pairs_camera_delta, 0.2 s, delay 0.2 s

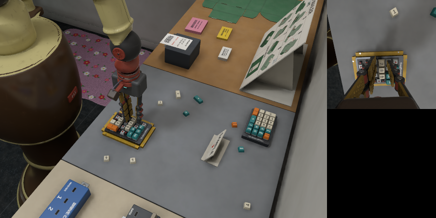R -99 22 968, 0 67 74, 90 32 -29, 27. Base. Camera 779, 0 -67 -74

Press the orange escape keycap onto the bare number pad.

position x=+57 y=-21 z=-22 rotation rx=+0.1 ry=+6.9 rz=+7.4 | base forward=+0 left=+0 turn_left=+0.0
